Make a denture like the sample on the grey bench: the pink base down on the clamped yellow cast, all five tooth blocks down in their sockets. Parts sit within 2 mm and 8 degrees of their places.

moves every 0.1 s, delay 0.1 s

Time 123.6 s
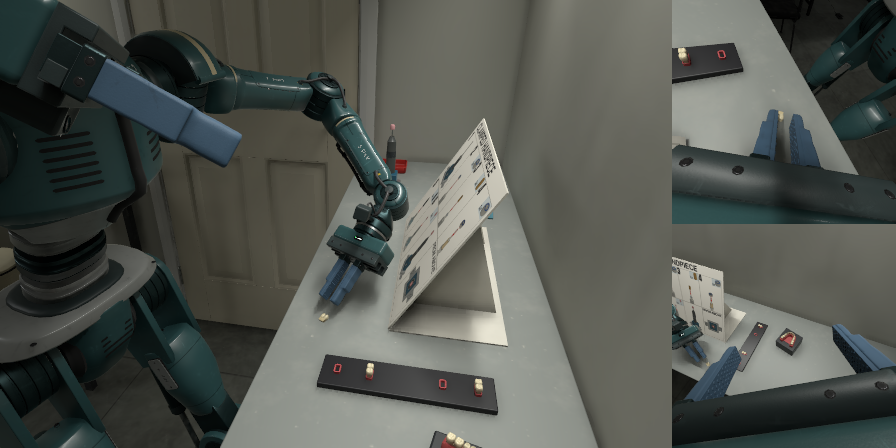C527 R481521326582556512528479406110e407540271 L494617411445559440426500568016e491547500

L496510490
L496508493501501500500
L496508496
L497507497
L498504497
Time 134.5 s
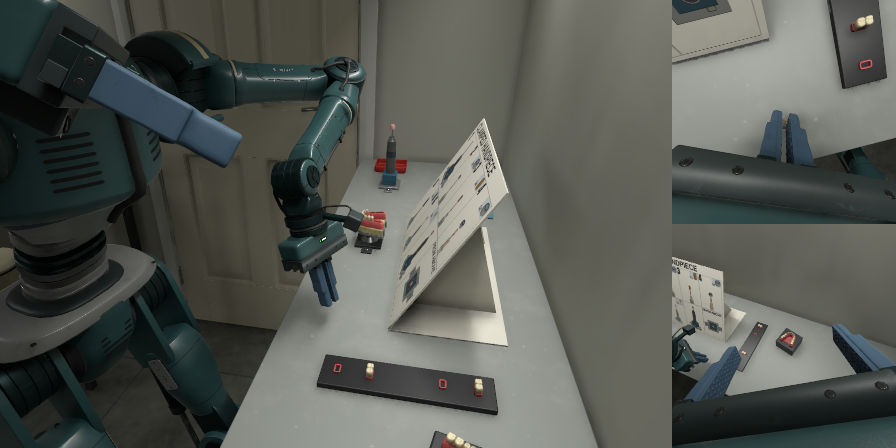C527 R481521326582556512528479406110e407540271 L494613407521596483438500422007e502537485

L512474538500484501500
L515485546500485501500e466492545
L516494551500486501500
L516497551500487501500
L516499551501487501500
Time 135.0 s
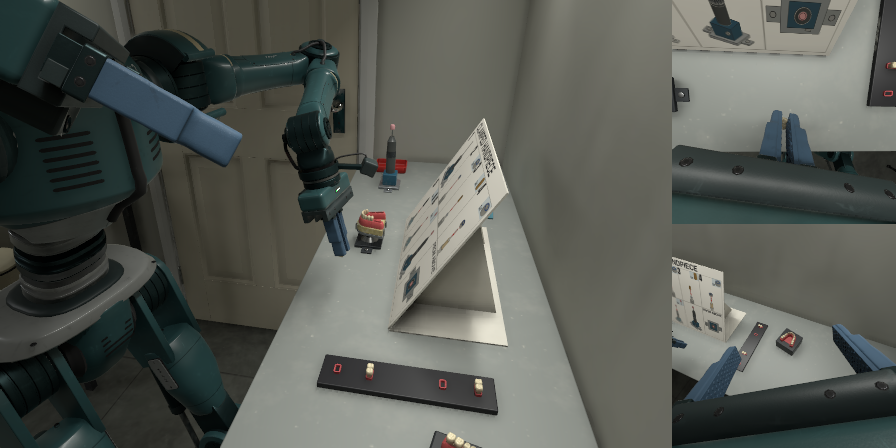C527 R481521326582556512528479406110e407540271 L501601426523597489461499408007e487531506

L517498551501487500500
L516498551500487500500
L515498551500487500500
L516499550500487500500
L516498550500487500500e466506511
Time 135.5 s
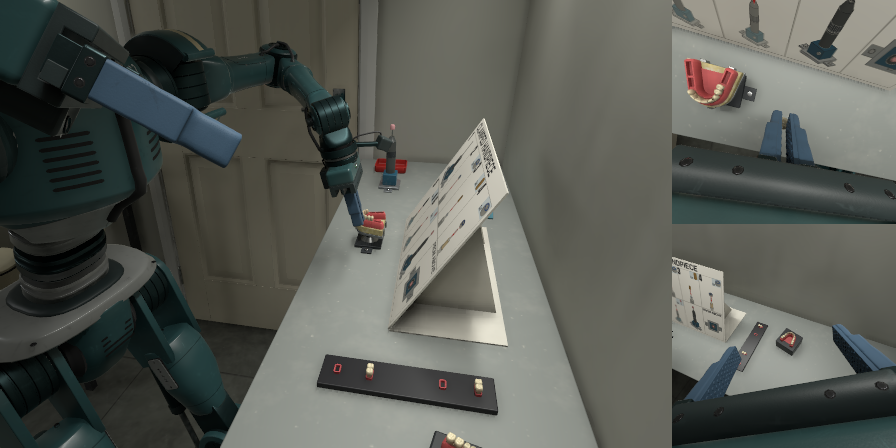C527 R481521326582556512528479406110e407540271 L510600453525597495484499401007e464534522

L516498550500488499500e467508510
L515500548500489499500e473507507
L512507538500493499500
L508515524
L504516512
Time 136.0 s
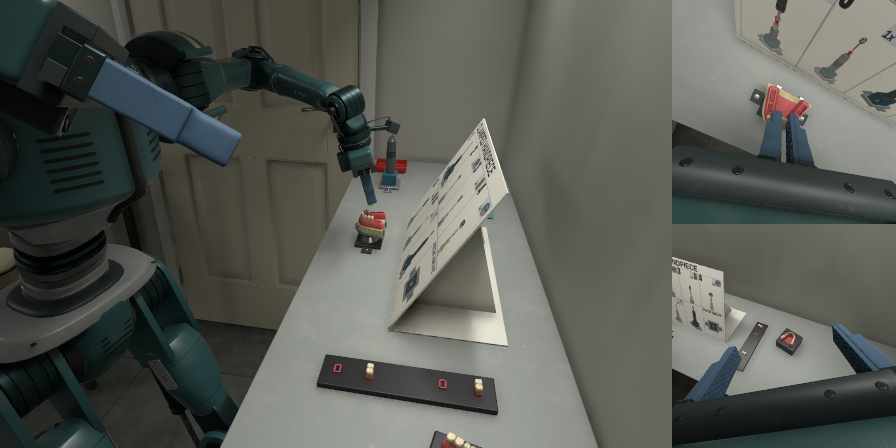C527 R481521326582556512528479406110e407540271 L518600477527596499503498400007e448537527

L502511504501500500500
L500505500
hold
hold
L500500500
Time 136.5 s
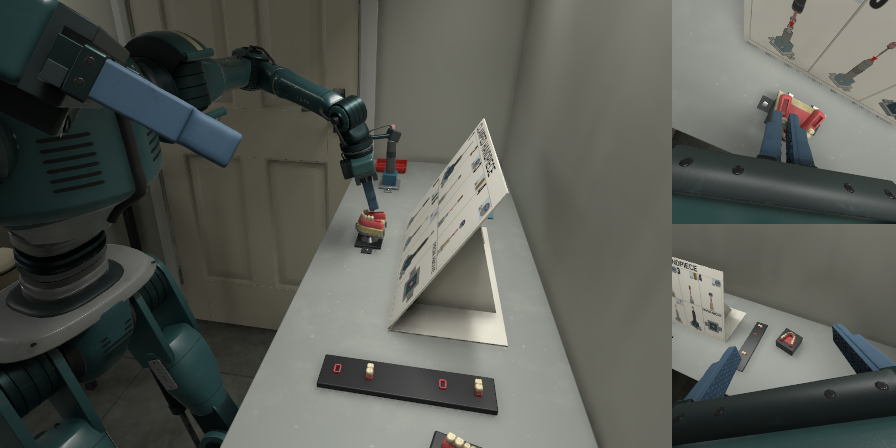C527 R481521326582556512528479406110e407540271 L519605480527596500504499400007e448536527

hold
L501501500
L502502500
L501504500
L501505500
L500505500
L500504500
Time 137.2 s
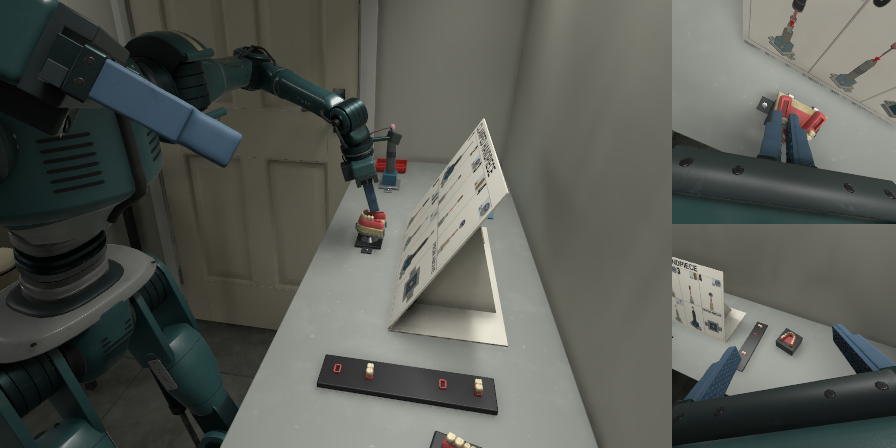C527 R481521326582556512528479406110e407540271 L520607480527596500504499400007e449536527

L500503500
L500501500499500500500
hold
hold
L500501499500500500512
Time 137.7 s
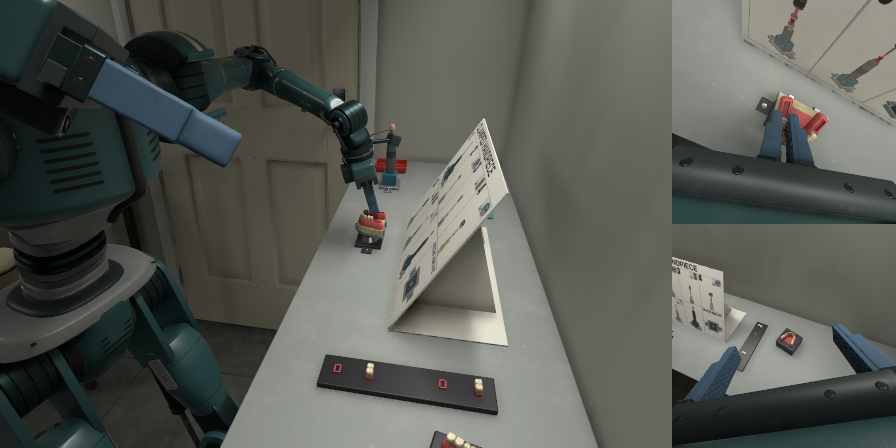C527 R481521326582556512528479406110e407540271 L520608480527596499504498400007e449536527

hold
hold
hold
hold
hold
L500494500
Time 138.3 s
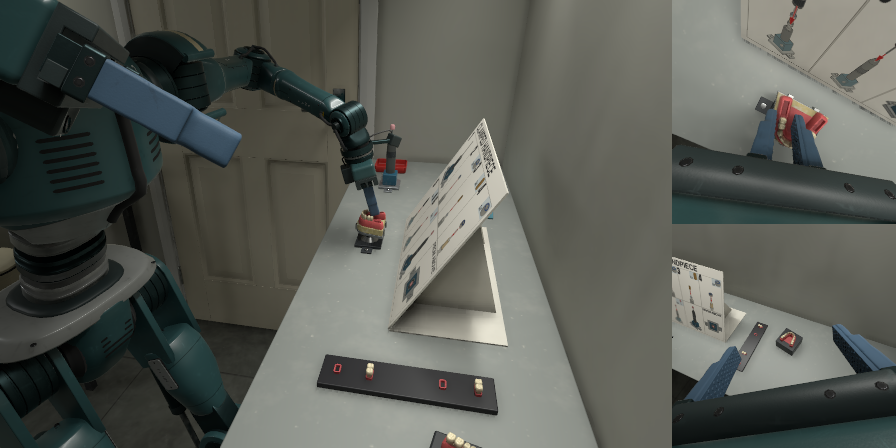C527 R481521326582556512528479406110e407540271 L520608480527596499504498400019e449536527

L500487499500501501500
L500481494501506501500
L499479487502512502500
L498485472503516503500
L498494460503518503500
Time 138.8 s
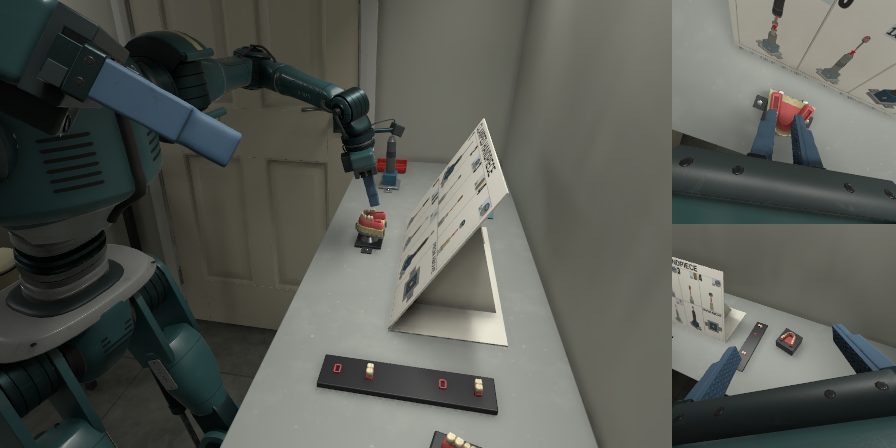C527 R481521326582556512528479406110e407540271 L519600476525597498492500400019e450536527

L498499453503518503500
L498500452503518502500
L498500452503518502500
L498500451502519502500
Re500499500 L498500451501519502500e541491474
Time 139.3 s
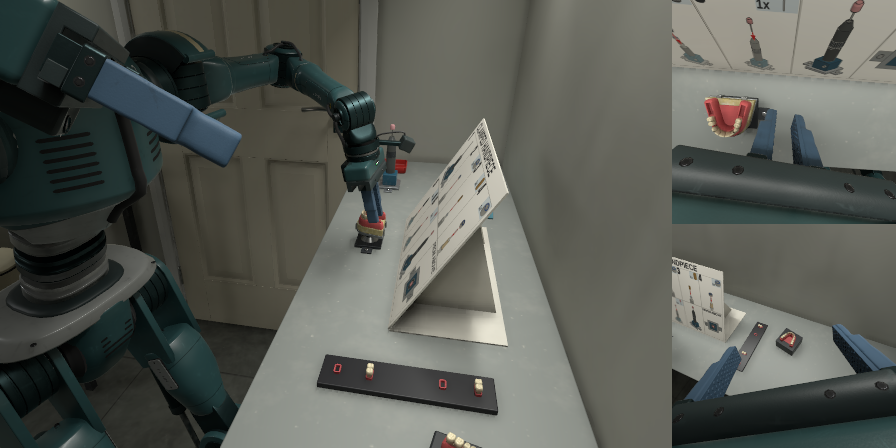C527 R481521326582556512528479406110e407540271 L518600452519598496460505408019e469533520

L497500452501519502500
L498499452502518502500
L497500451501518502500
L498500451501519502500
L497500452501519502500
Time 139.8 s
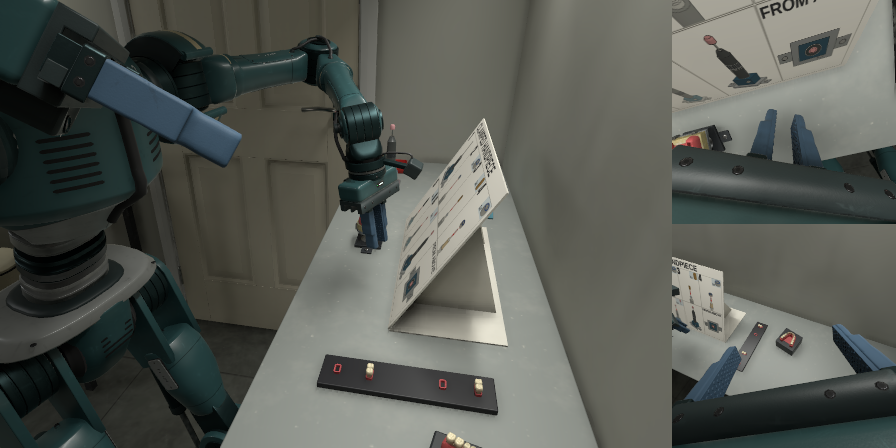C527 R481521326582556512528479406110e407540271 L516600429515599494434505425019e489529503

L497499452500519502500
L497500452500519502500
L498500452500519501500e521496458
L499500452500518501500
L502500455500518501500
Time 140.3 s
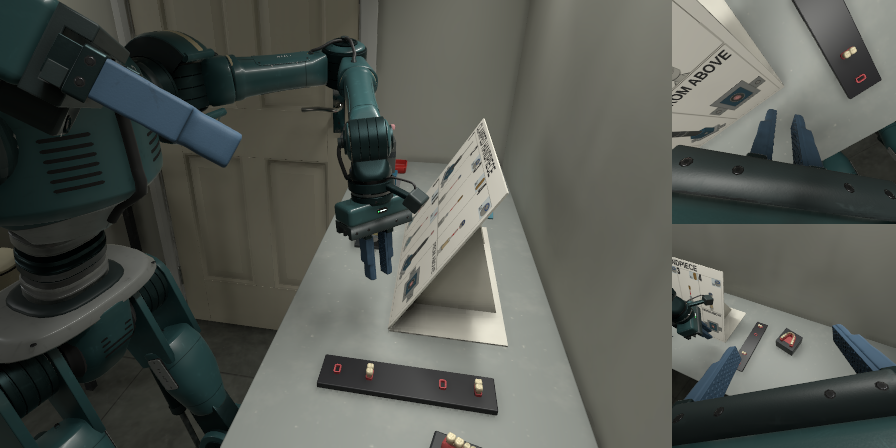C527 R481521326582556512528479406110e407540271 L514600401508599491411503455019e503528482

L506501457499519501500
L511503461499519501500
L516504464499519501500
L523505468499519501500
L528506472498519501500
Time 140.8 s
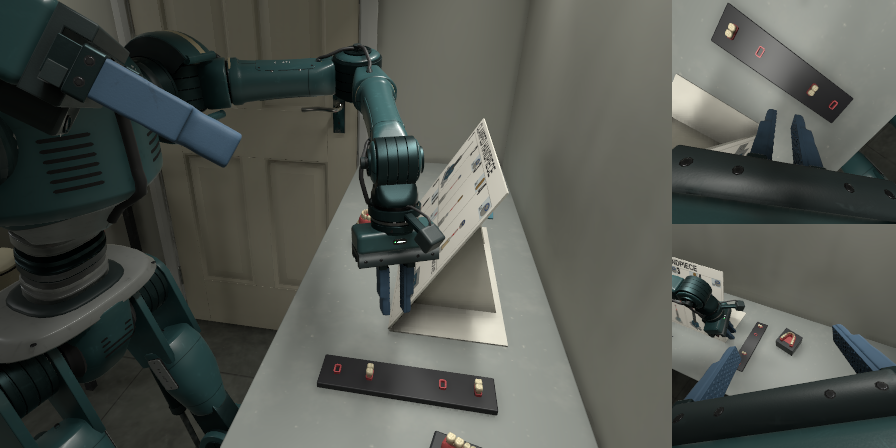C527 R481521326582556512528479406110e407540271 L519602380502599488401501488019e509530461

L533507475498519501500
L537508478498518500500
L541509478498515500500
L542511479499511500500
L532518484
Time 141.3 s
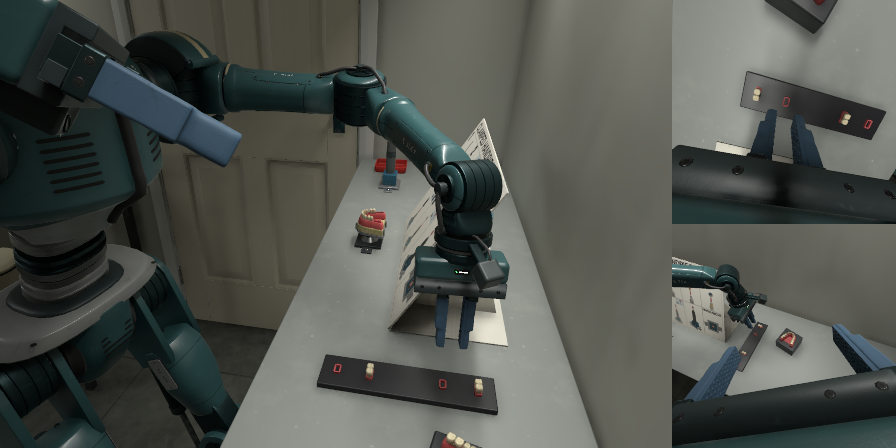C527 R481521326582556512528479406110e407540271 L538606367496599485402499519019e509536444

L520523491500502499500
L510520497
L504513499
L502506500
hold
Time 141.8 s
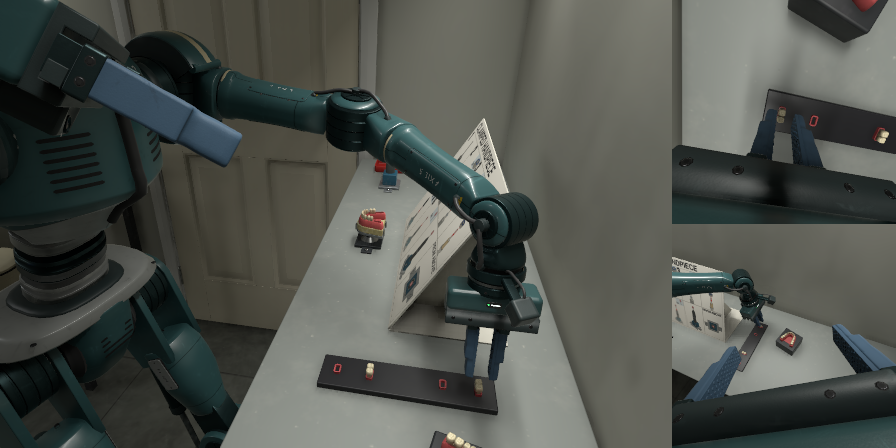C527 R481521326582556512528479406110e407540271 L546615363496599485402500522019e506543432

L500500500
hold
L500501500
L501507501
L501513501499500500500
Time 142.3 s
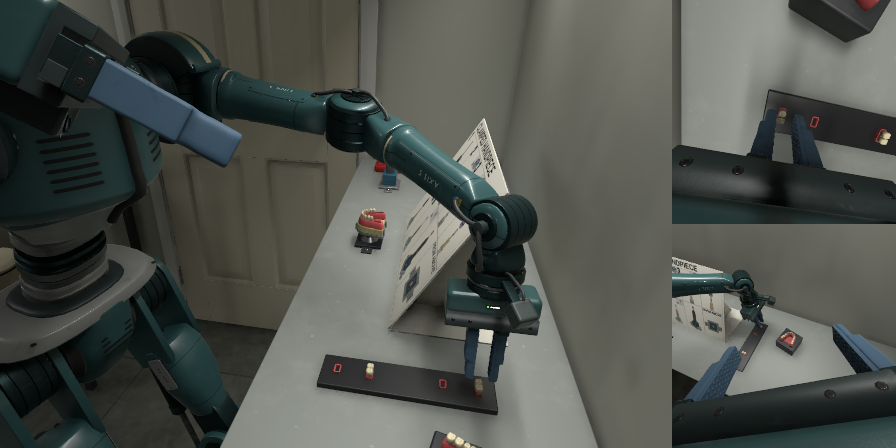C527 R481521326582556512528479406110e407540271 L546615363497599485402500522019e506543432

L501515501
L500513500
L499508500
hold
hold
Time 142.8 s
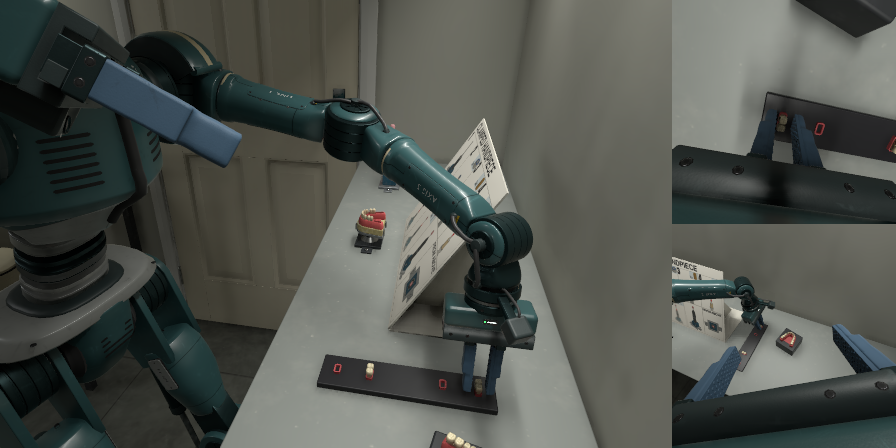C527 R481521326582556512528479406110e407540271 L546621363497599484402500522019e505547431

hold
L501500500500500500481
hold
hold
hold
hold
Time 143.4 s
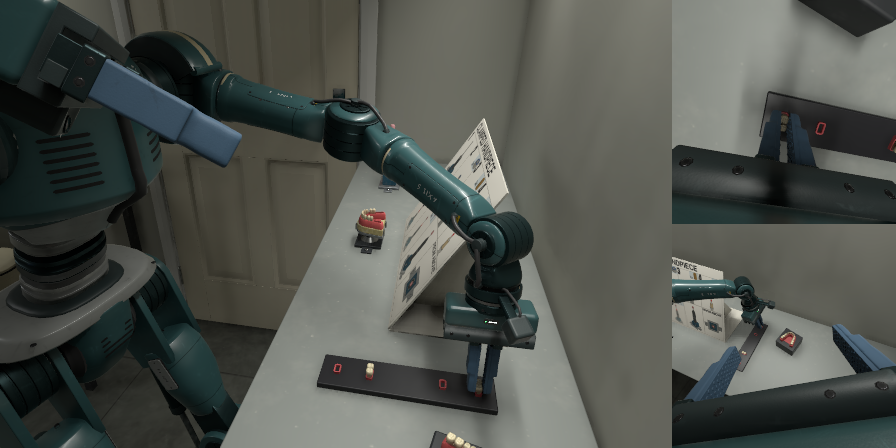C527 R481521326582556512528479406110e407540271 L546621363497599484402500522009e505547431

hold
L500495500
L499488500500499500500
L498477501501494500500
L495470503501488501500
L489468507502484501500
L481472511502482501500e506475525
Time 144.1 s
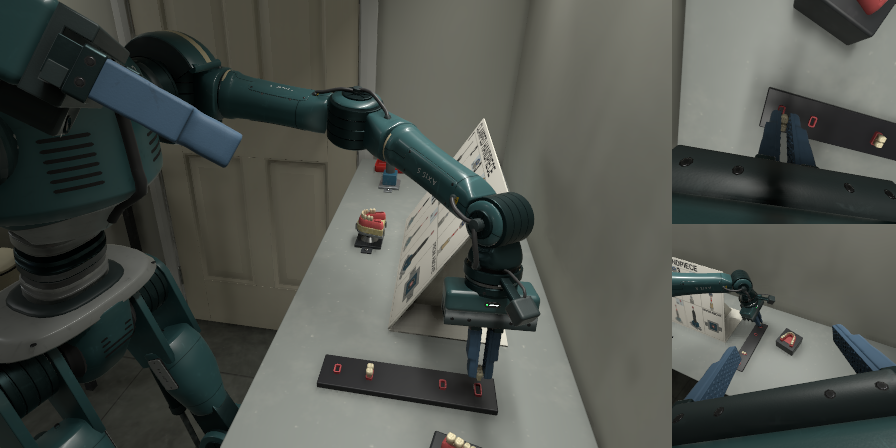C527 R481521326582556512528479406110e407540271 L545613364498599485401500513009e507542434

L473479515502482501500
L466485518501481501500
L462490522501481501500
L463492525501481500500
L468494529501481501500
